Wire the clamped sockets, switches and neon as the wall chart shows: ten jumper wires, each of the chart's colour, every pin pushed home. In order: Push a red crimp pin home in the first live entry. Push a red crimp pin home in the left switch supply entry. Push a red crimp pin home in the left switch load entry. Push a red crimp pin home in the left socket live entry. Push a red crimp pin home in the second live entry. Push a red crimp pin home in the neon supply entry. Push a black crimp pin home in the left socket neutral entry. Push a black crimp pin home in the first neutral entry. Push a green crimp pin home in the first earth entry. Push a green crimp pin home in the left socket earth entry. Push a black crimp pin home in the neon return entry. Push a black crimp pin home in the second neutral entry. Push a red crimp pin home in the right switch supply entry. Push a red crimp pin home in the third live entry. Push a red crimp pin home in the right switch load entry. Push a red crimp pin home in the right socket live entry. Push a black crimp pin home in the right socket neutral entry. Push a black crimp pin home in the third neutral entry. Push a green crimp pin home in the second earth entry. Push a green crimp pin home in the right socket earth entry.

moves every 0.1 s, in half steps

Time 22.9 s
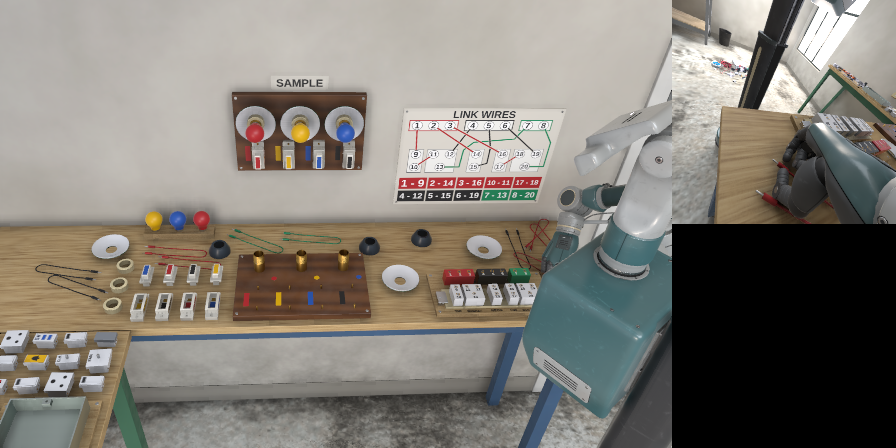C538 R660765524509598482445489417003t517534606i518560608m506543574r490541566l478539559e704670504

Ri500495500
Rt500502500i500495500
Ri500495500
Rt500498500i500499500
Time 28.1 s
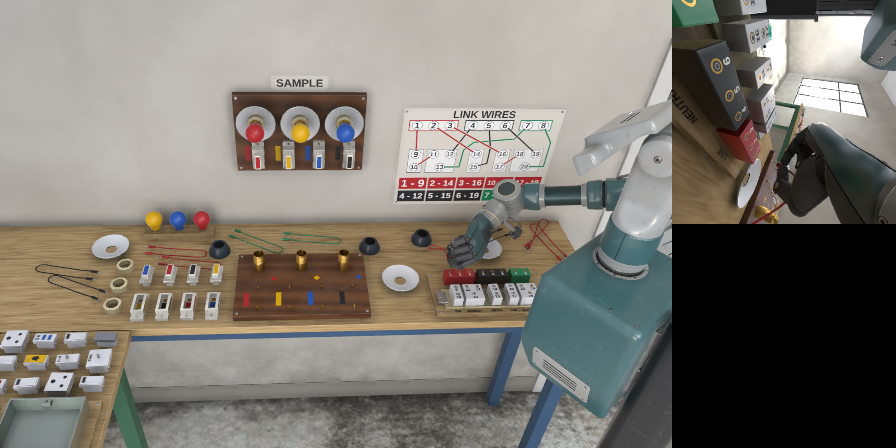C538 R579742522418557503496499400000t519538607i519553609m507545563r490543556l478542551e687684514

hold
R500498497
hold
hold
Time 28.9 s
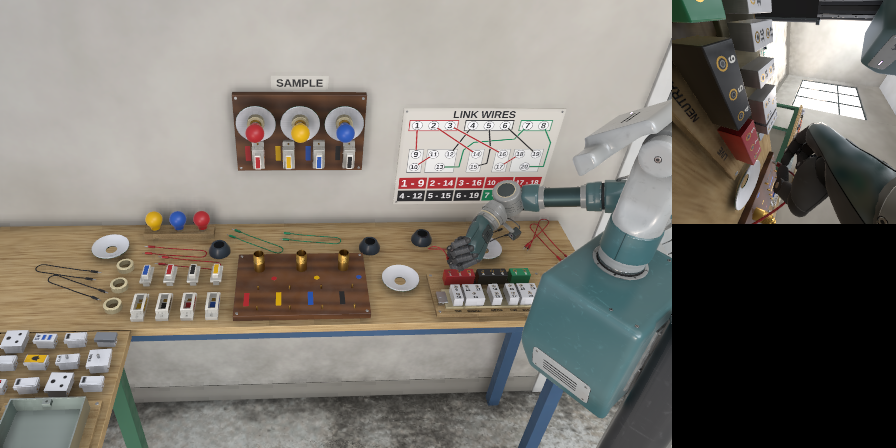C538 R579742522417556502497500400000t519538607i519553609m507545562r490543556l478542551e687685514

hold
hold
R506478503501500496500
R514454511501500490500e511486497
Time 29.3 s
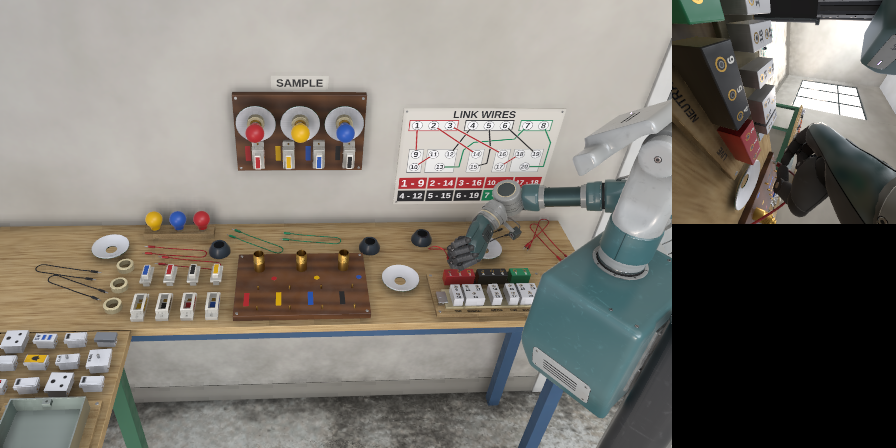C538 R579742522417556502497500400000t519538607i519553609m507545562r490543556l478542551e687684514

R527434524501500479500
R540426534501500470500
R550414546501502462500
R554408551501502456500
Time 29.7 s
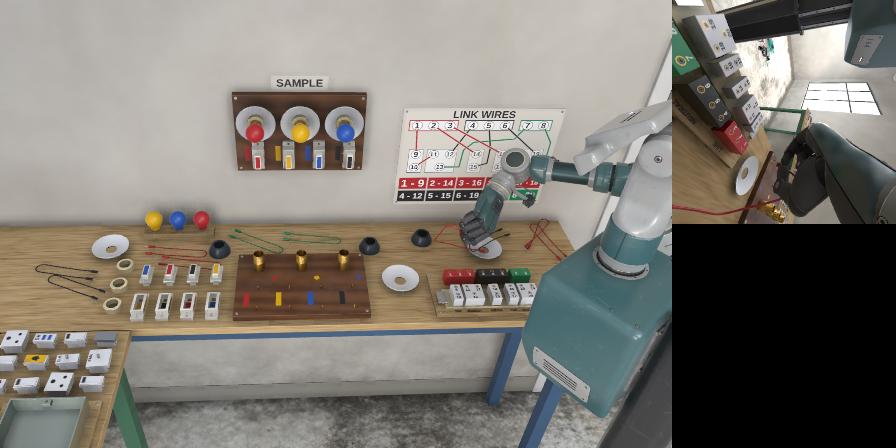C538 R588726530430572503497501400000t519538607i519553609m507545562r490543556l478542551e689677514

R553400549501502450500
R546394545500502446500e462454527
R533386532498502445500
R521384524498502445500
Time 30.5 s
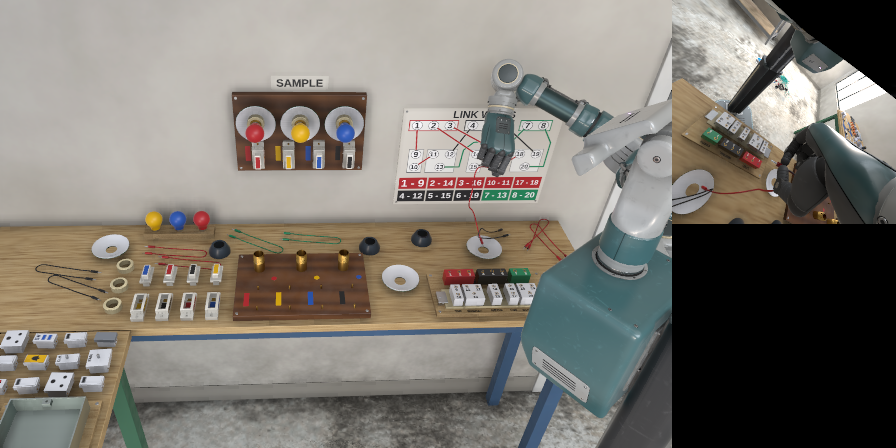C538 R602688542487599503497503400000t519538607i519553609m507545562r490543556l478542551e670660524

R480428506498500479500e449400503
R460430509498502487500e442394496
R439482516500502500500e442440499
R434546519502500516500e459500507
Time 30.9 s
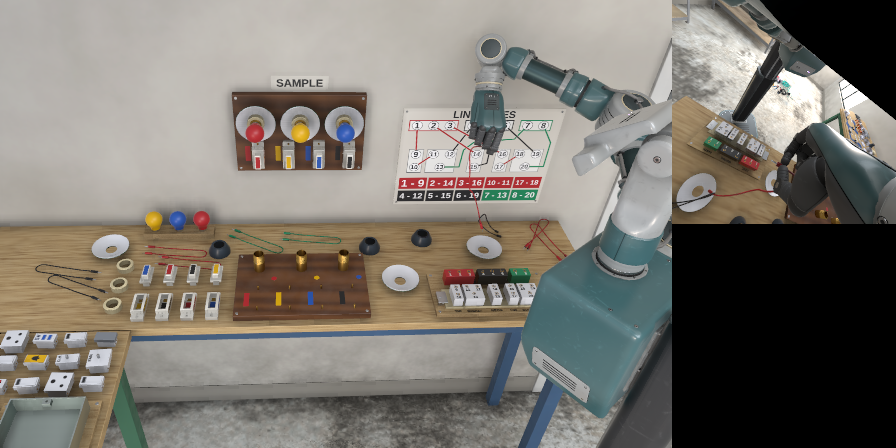C538 R594677545497600503496503400000t519538607i519553609m507545562r490543556l478542551e659642524

R450594499500498531500e513546507
R473612473500498542500t501525479i506475477e562568500
R490616453502498549500
R491616446500498551500
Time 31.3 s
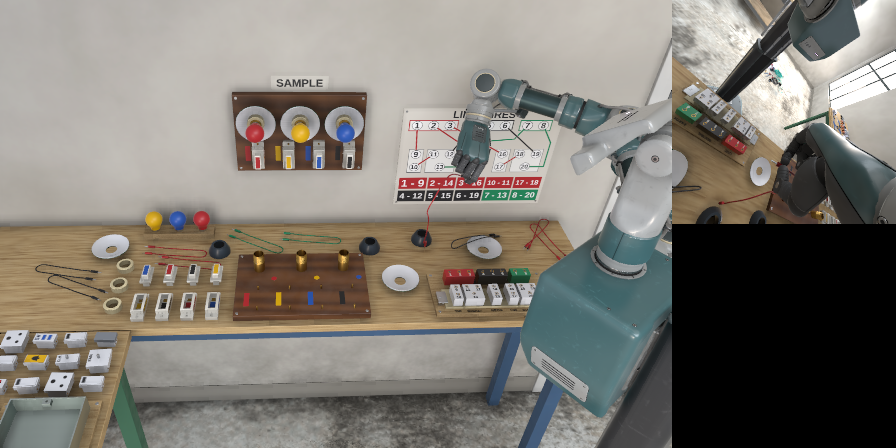C538 R586698542470596503497502400000t519538607i519553609m507545562r490543556l478542551e667654525

R488614446500500551500
R485616446500500551500
R485616446502500552500e555556476
R488614446500498551500
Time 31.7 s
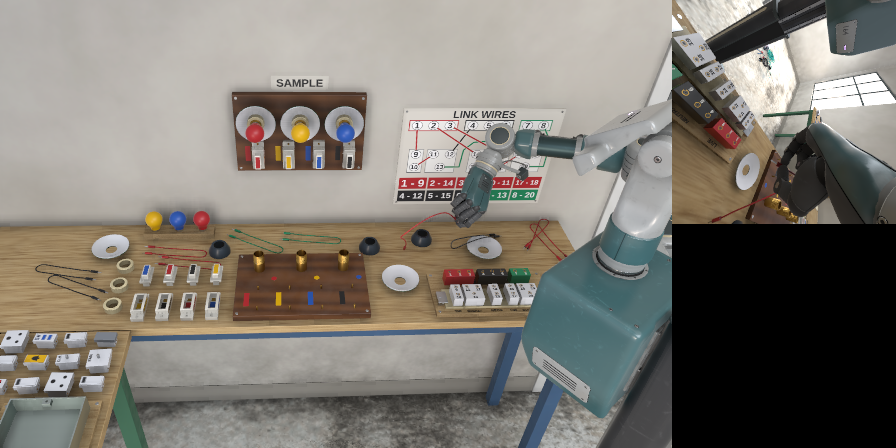C538 R582722532439579502497501400000t519538607i519553609m507545562r490543556l478542551e681667520

R491602452500500545500
R493586459502500538500e524562479
R494562472503500528500e515558482
R496542479502500518500e508544486
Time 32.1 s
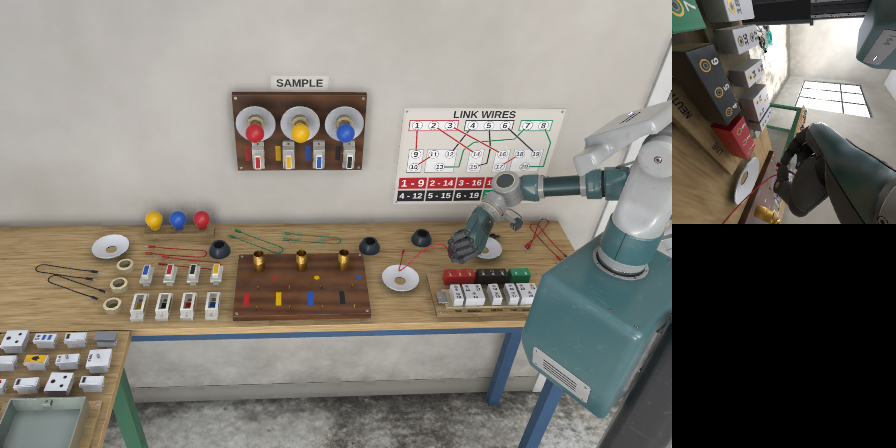C538 R579740524420559503497500400000t519538607i519553609m507545562r490543556l478542551e686679516

R497520489
R499506493500500503500
hold
hold
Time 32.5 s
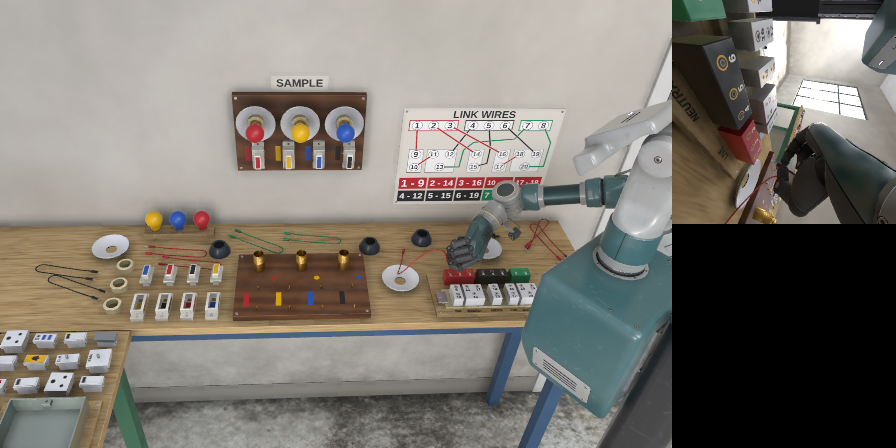C538 R579743522417556503497500400000t519538607i519553609m507545562r490543556l478542551e686681515

hold
hold
hold
hold
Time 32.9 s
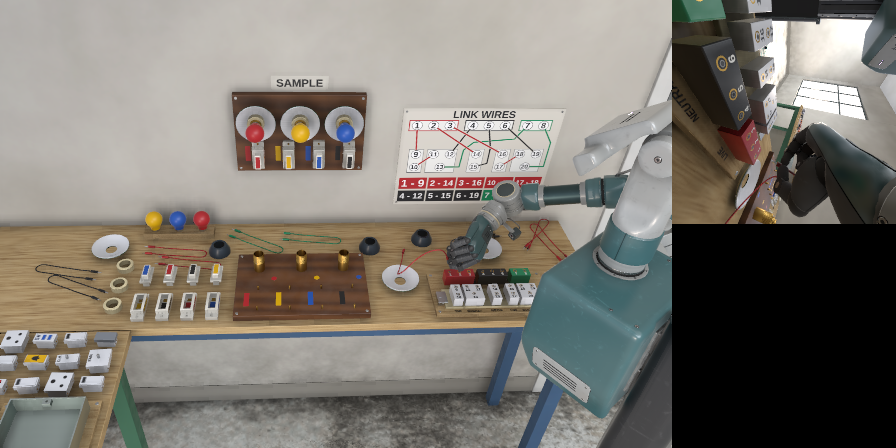C538 R579743522417556503497500400000t519538607i519553609m507545562r490543556l478542551e686681515

hold
hold
hold
hold
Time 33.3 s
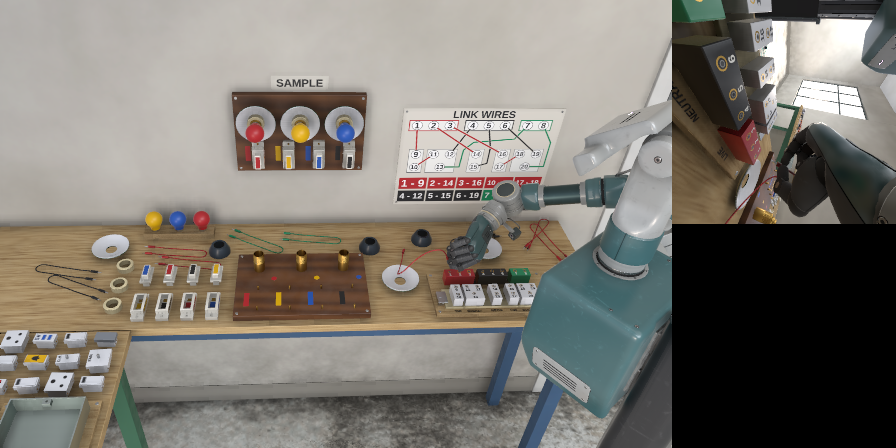C538 R579743522417556503497500400000t519538607i519553609m507545562r490543556l478542551e686681515

hold
hold
hold
hold
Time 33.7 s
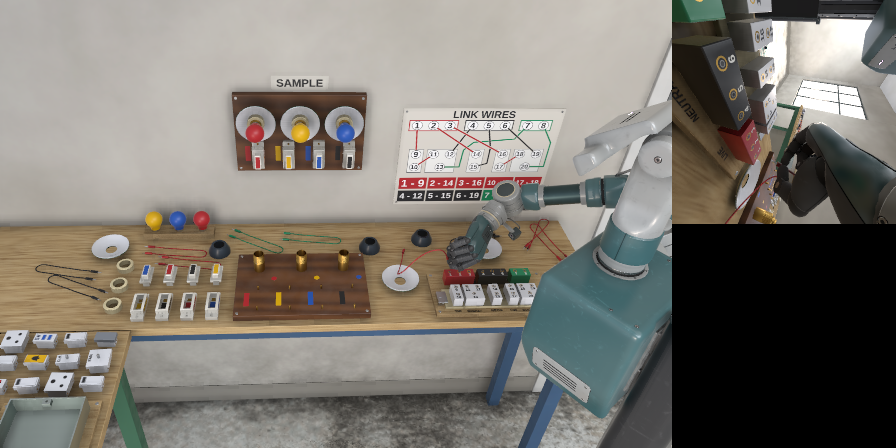C538 R579743522417556503497500400000t519538607i519553609m507545562r490543556l478542551e686681515

hold
hold
hold
hold
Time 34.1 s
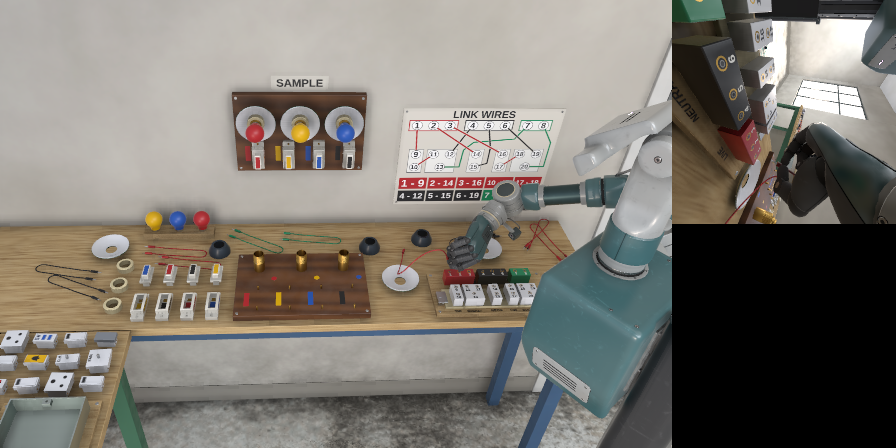C538 R579743522417556503497500400000t519538607i519553609m507545562r490543556l478542551e686681515

hold
hold
hold
hold
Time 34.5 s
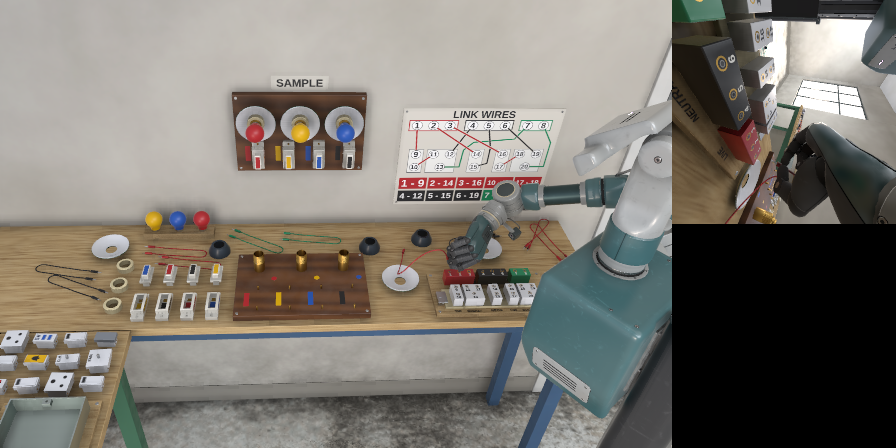C538 R579743522417556503497500400000t519538607i519553609m507545562r490543556l478542551e686681515

hold
hold
hold
hold
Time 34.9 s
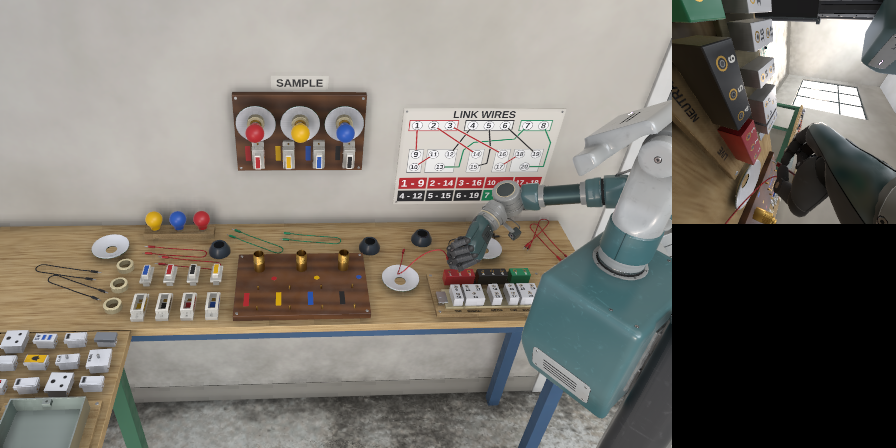C538 R579743522417556503497500400000t519538607i519553609m507545562r490543556l478542551e686681515

hold
hold
hold
Rt500525479i506475476
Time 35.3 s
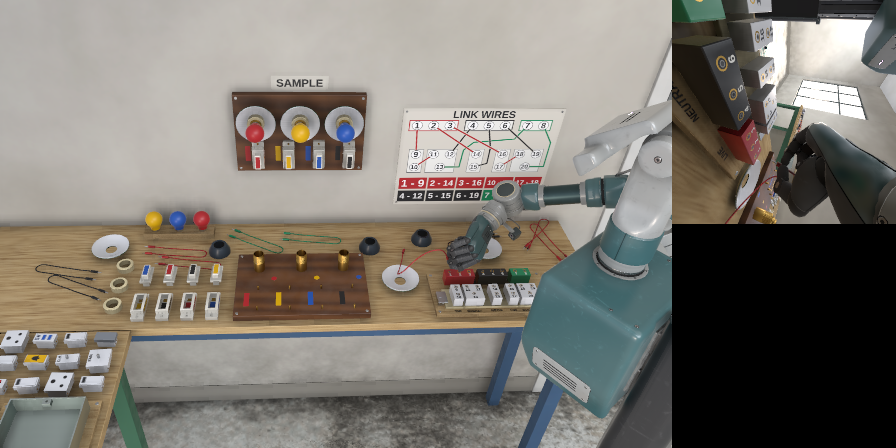C538 R579743522417556503497500400000t519538607i519553609m507545562r490543556l478542551e686681515

hold
hold
hold
hold
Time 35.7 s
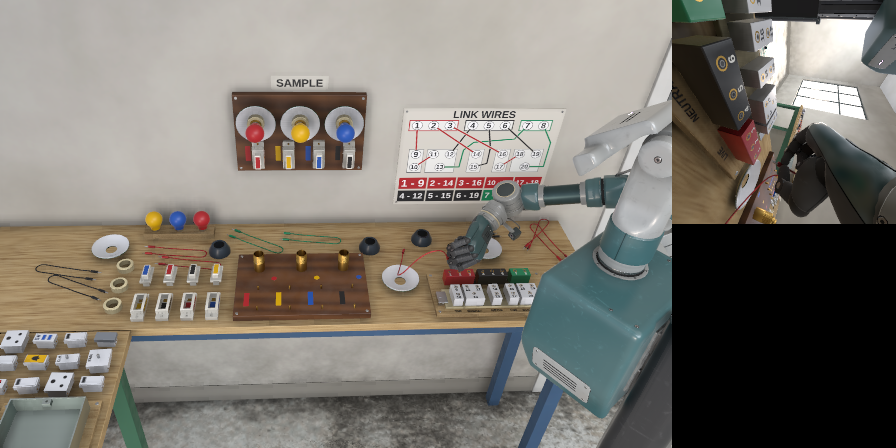C538 R579743522417556503497500400000t517539606i519553609m507545562r490543556l478542551e686681515

hold
hold
hold
hold
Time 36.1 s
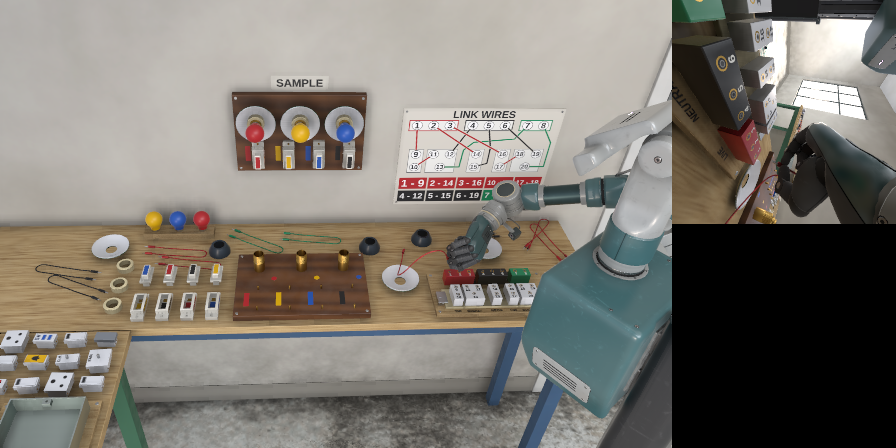C538 R579743522417556503497500400000t517539606i519553609m507545562r490543556l478542551e686681515

hold
Rt501524481
hold
hold
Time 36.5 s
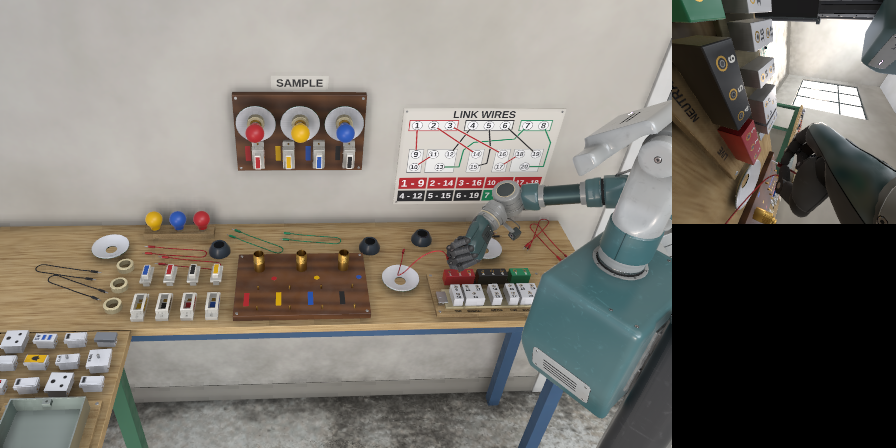C538 R579743522417556503497500400000t515539606i519553609m507545562r490543556l478542551e686681515

hold
Rt508527479i506474477
Rt514523485i505481483
Rt510513494i500496504
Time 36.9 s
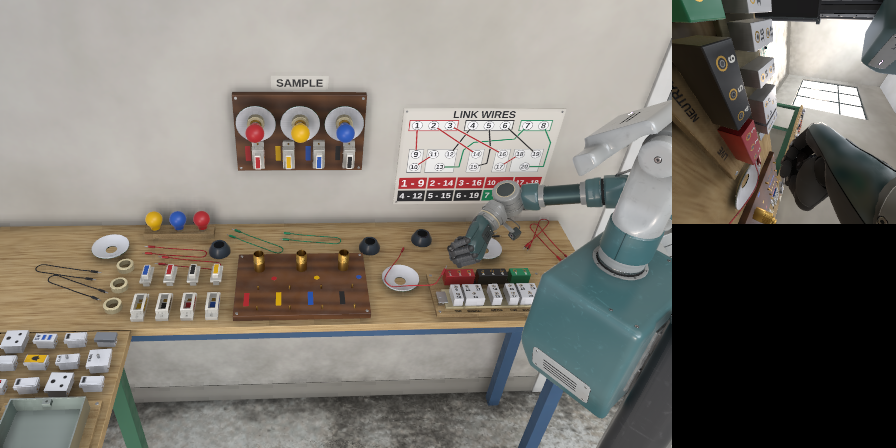C538 R579743522417556503497500400000t511552597i523533592m507545562r490543556l478542551e686681515

Rt510514493i500497504
Rt511515491i501496499
Rt507490507i497518510m500499503r500499502l501499502
Rm500498506r500498505l501498505
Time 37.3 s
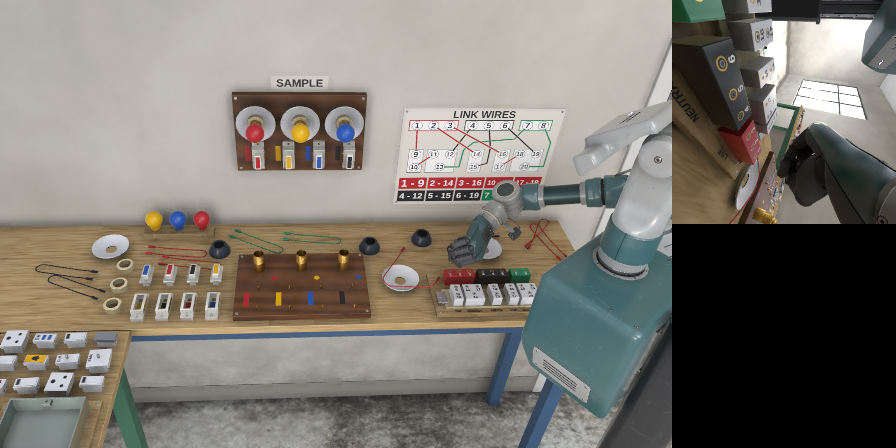C538 R579743522417556503497500400000t511554601i522535599m507545563r490543557l478542551e686681515

Rt507490505m500499508r500498506l501498506
Rm500499507r500499506l501499505
Rt505493503i499510506m499500505l500499503
Rt505493503i499511506r500500503l500500502
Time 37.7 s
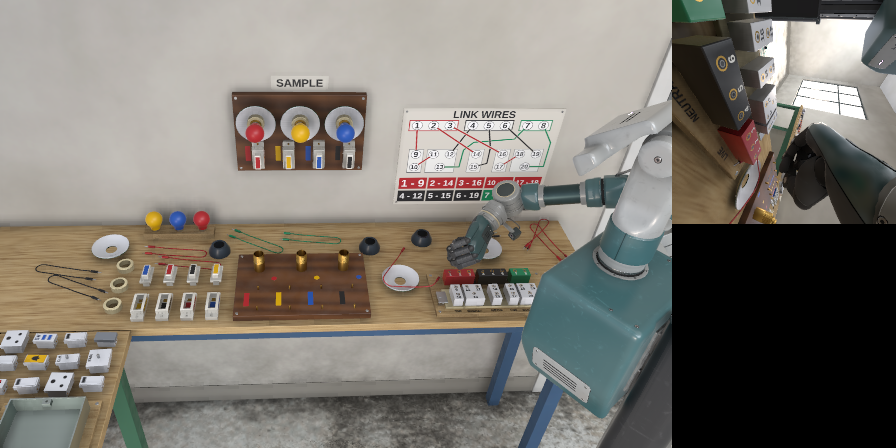C538 R579743522417556503497500400000t511550603i521541602m507543571r490540564l479540558e686681515

Rt505492503i500511506m500500502
Rt504492503
Ri501511506
Rt503492503
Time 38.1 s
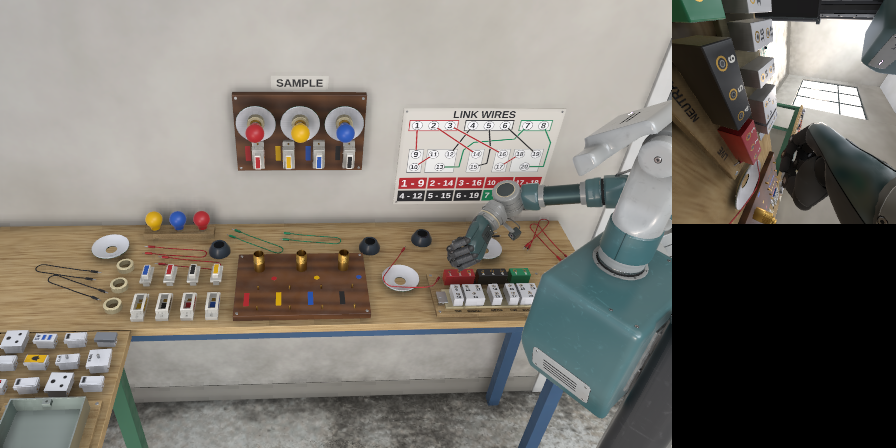C538 R579743522417556503497500400000t512549603i521542602m507543573r490541566l479540559e686681515

Ri502512506
Rt502491503l500500501
Ri503511506
Rt501491503
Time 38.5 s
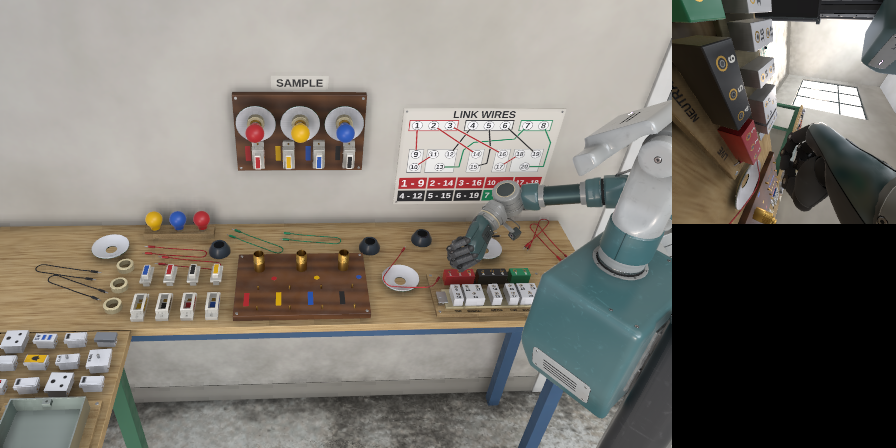C538 R579743522417556503497500400000t512548603i521545603m507543573r490541566l478539560e686681515

Rt501491503i503510505
Rt502495501i503505502
Rt502505497i501495497m500500498r500500498l501500498
Rt504517489i501485490m500500497r500500497
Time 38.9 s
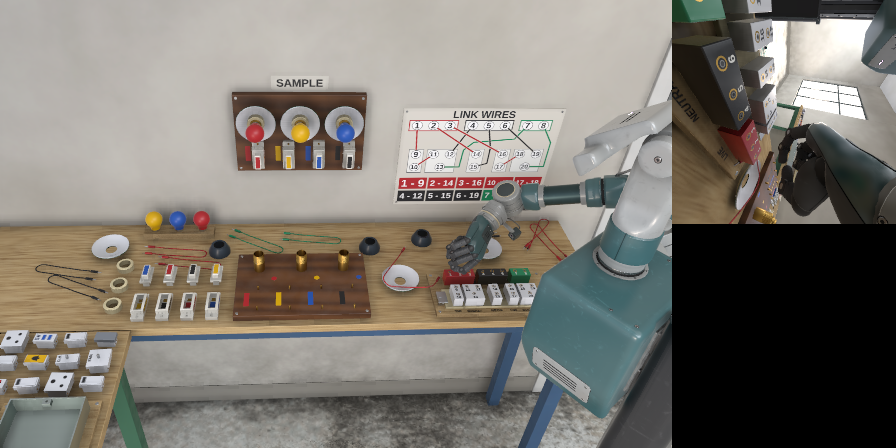C538 R579743522417556503497500400000t513542604i525553607m507543573r490541565l479539559e686681515

Rt506524482i501480484m500500497l501500497
Rt506520484i504483486m500500497r500500497
Rt504497503i502504504m500500497r500500497l501500498
Rt503490506i501512509m500500497r500500497l500500498
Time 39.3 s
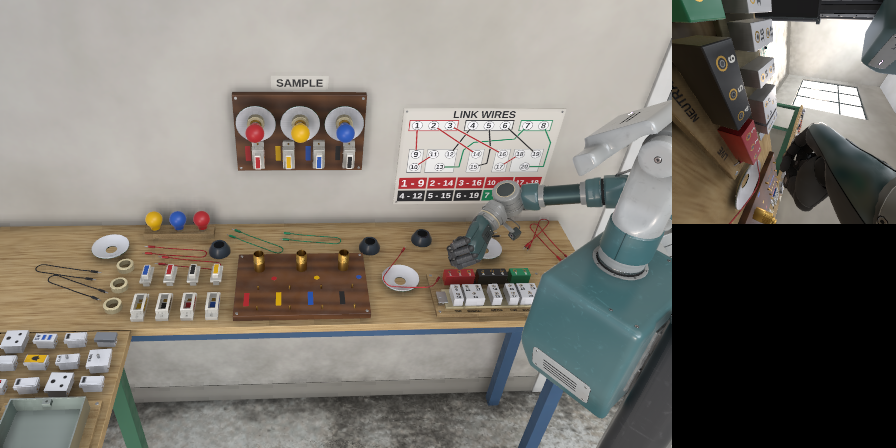C538 R579743522417556503497500400000t511549600i521543601m507544569r490540562l479540556e686681515

Rm499500500r500501500l500500499
Ri502509504m500500503r500500503l500500502
Rt502500499i502500499m500500501r499501500l500501500
R500488497500504500500t501502498i500497498
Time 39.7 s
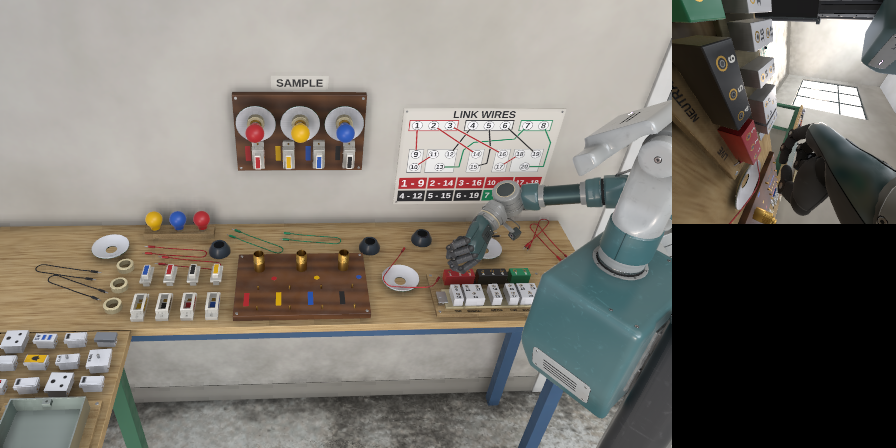C538 R579743522417556503497500400000t514541605i523554608m506543570r490541562l479540556e686681515

R499468499499510499500t501497500i498501500m500500501r500500501l500500501e517494491
R494454500499520496500t501489503i497510501m500500504r500499503l500499503e528490486
R492456500499534493500t501487503i498513501m500500505r500498504l500498503e531490483
R489462503499546490500t501491501r500500502l500499502
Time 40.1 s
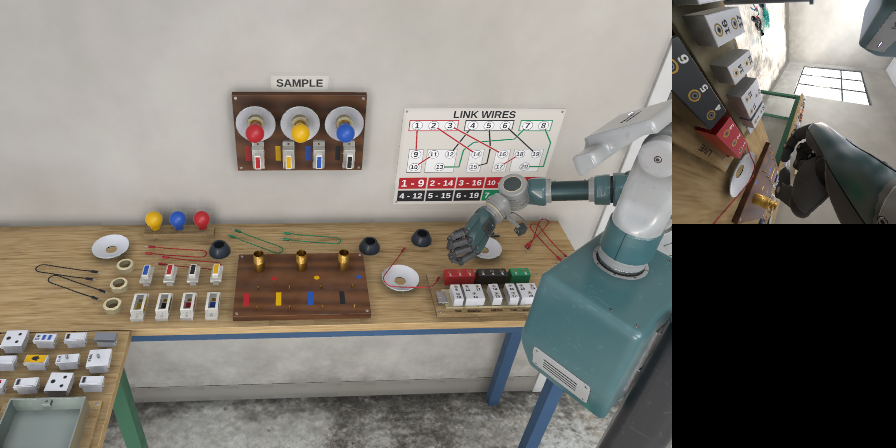C538 R578735523420559514482499402004t515533607i521561608m506543573r490540564l478539558e691679513

R489472506497554489500i499504500r500500502
R487480507496554490500t501500499i499500500
R490488504494550492500i498499500
R490492504493544493500t501501500i499499500
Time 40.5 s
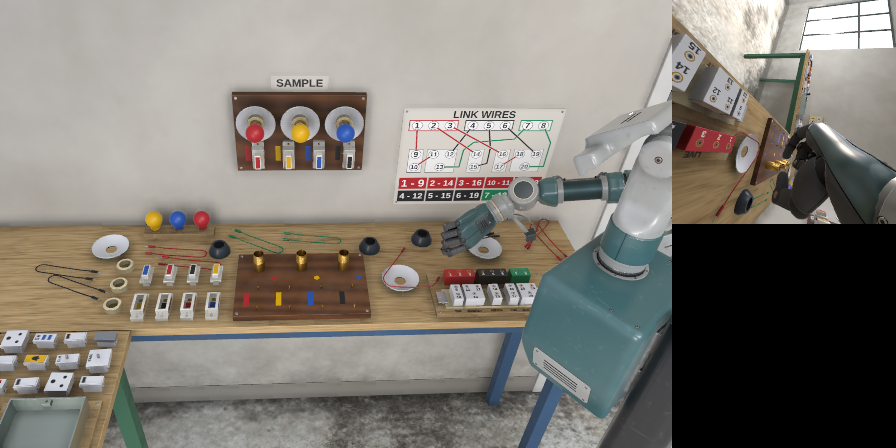C538 R577731526436565540447499415009t516530606i520564608m506544574r490540566l478539559e695675511

R492494503493540493500i499499500
R492494503493536496500t501501500i499499500
R490494501494534497500
R492496500494532494500
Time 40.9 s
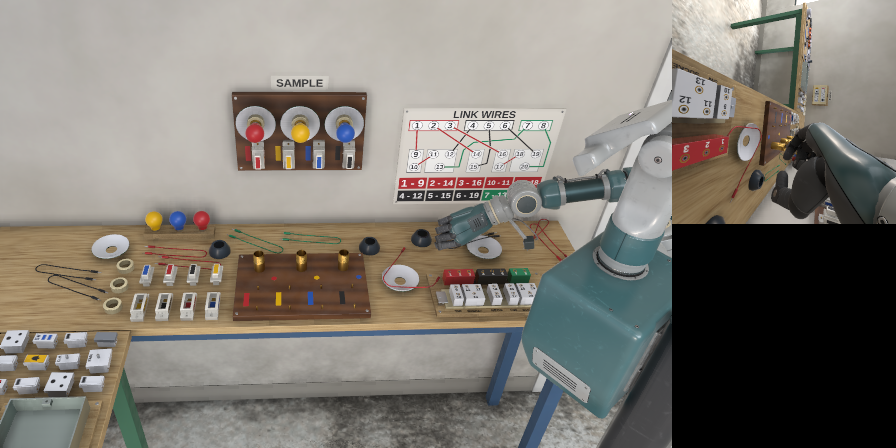C538 R575730528450569552427498432008t517531606i518563608m506544574r490540566l478539559e694672512

R490496501494538494500e492524503
R489496506493544496500e487540502
R490496510490550496500
R489494511489556497500
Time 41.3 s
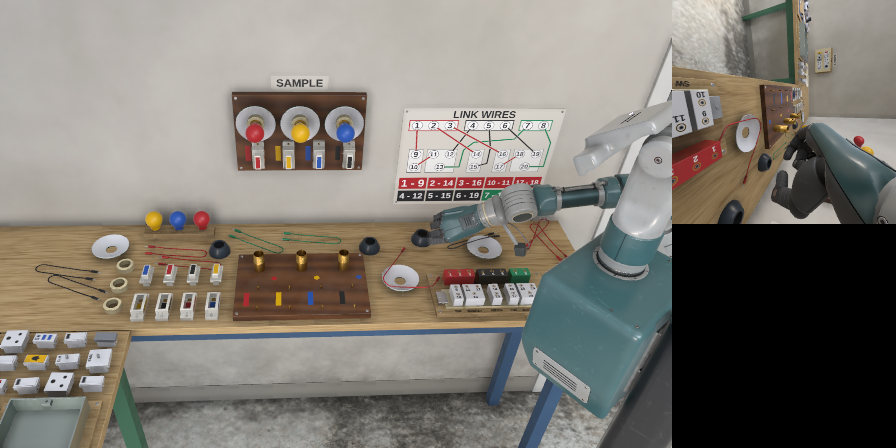C538 R574730530470575559410498457007t517531606i518563608m506544574r490540566l478539559e690679513

R486494511489560500500
R487494510489560500500
R487496510487560502500
R489496509487560502500
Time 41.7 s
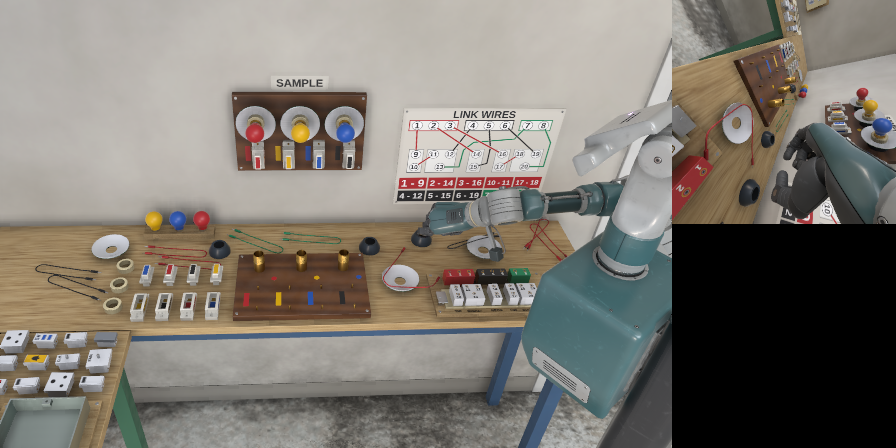C538 R572729533496580559400496499007t517531606i518563608m506544574r490540566l478539559e680688516

R489498509489558503500
R490498510490558504500
R489498511489558506500
R489498509489558506500e434524508
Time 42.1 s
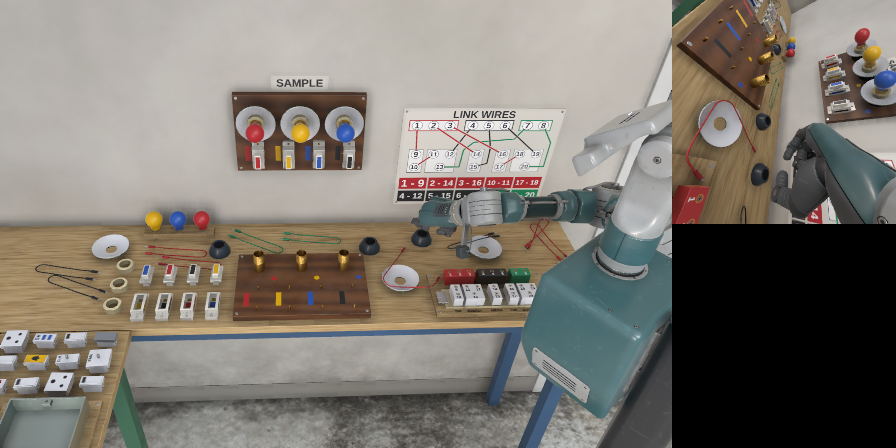C538 R571729535517586548409495541007t517531606i518563608m506544574r490540566l478539559e666696518

R489498509490558507500e435512509
R490498510492558509500e435510506
R490498510493558510500e439516502
R492500509494558511500e439520496
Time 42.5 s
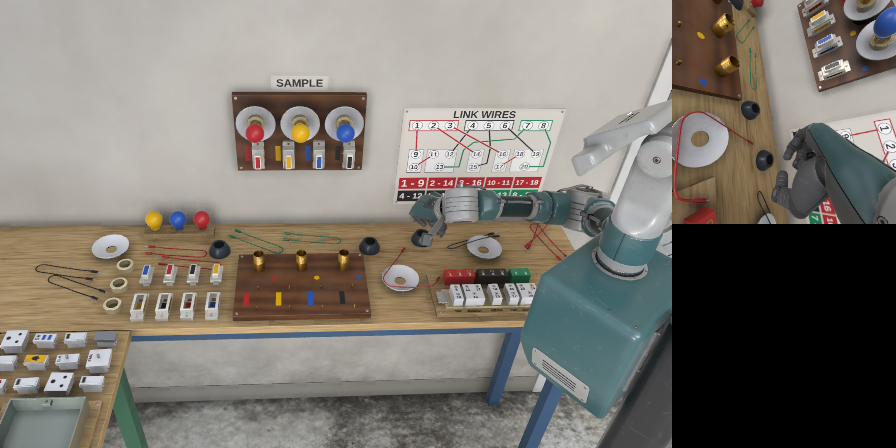C538 R569730537529590532435495575007t517531606i518563608m506544574r490540566l478539559e652699519

R490500510494558511500e442520493
R490500510496558513500e445518490
R490502507499558513500e448510493
R489506506499556513500e456460516
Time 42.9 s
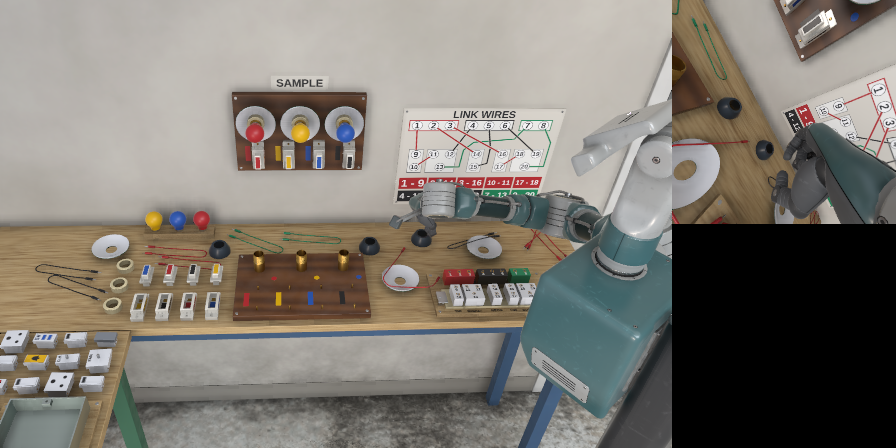C538 R567730539531594515473493596007t517531606i518563608m506544574r490540566l478539559e641703518

R490506507499556513500e462410536
R494504511502558513500e462398536
R493506510503560514500e459418522
R490508507504558513500e456438510
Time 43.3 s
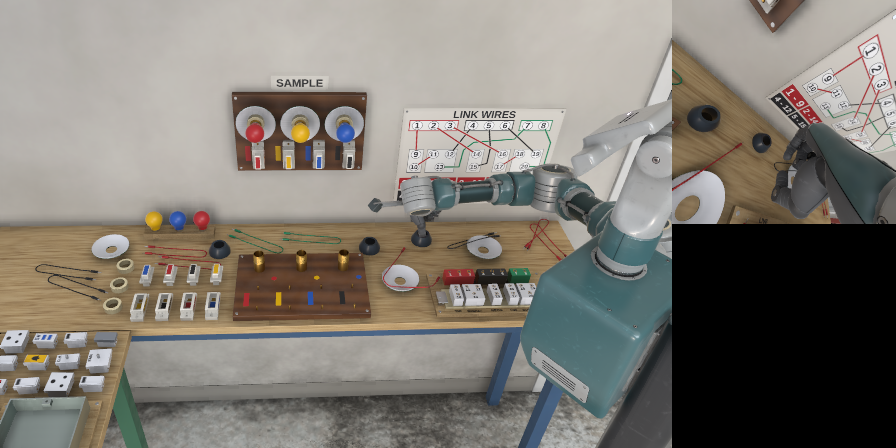C538 R566732541526596504515492599007t517531606i518563608m506544574r490540566l478539559e632685524

R490510507504558513500e455450503
R490514507507558513500e458466497
R490516507509558511500e456476493
R490522504509558511500e456486490
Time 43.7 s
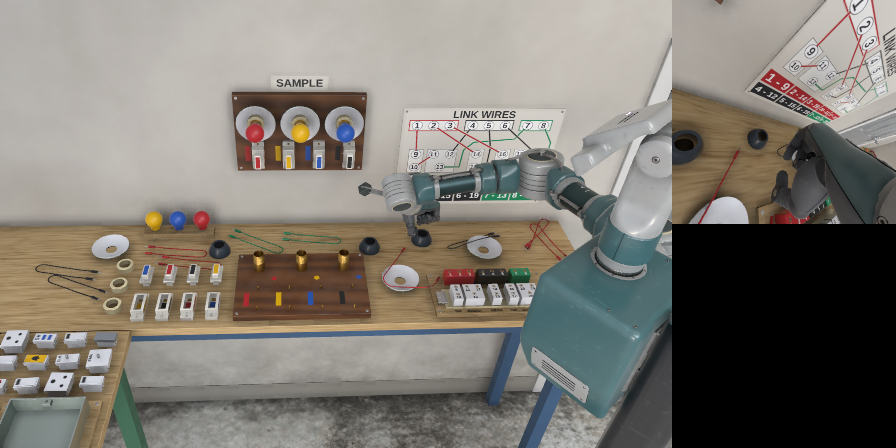C538 R563735542519598499550491586007t517531606i518563608m506544574r490540566l478539559e623677524

R489524506510558510500e455496486
R489528506511556508500e455506483
R489532506510556507500e453516479
R489536506511556506500e452522475
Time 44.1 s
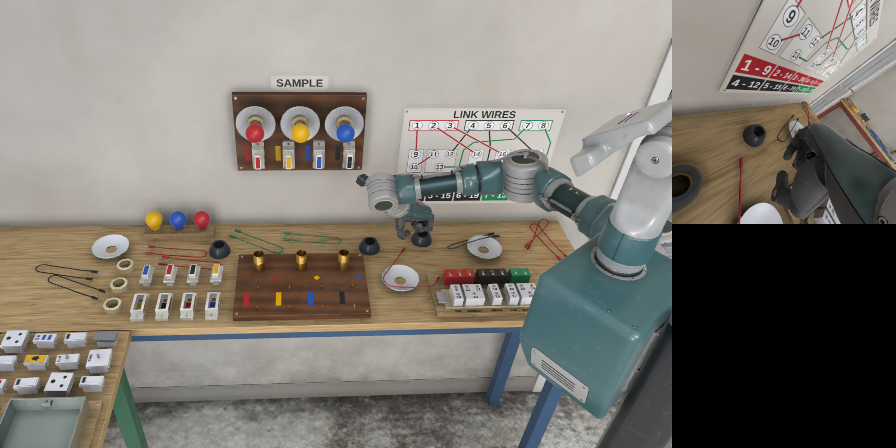C538 R561742544512599499585490552007t517531606i518563608m506544574r490540566l478539559e614677520

R490538504513554504500e450520473
R492538503511548503500e452516472
R493534504510538501500e455514472
R496532501507526501500
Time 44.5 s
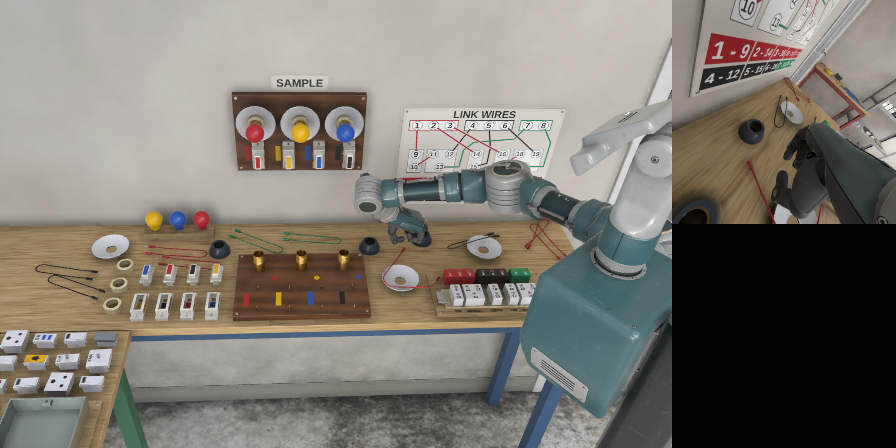C538 R559750546510599503598489519007t517531606i518563608m506544574r490540566l478539559e604681515

R499526499504514501500
R500512497
R500502497
hold
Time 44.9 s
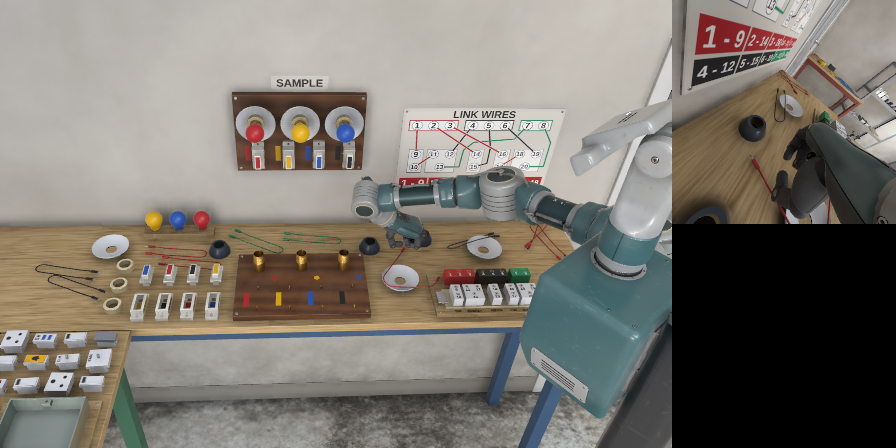C538 R558753546510599505599490512007t517531606i518563608m506544574r490540566l478539559e602683513

hold
R500498497
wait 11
R501508507506500500500
R502520516511500500500
R500532523516498501500
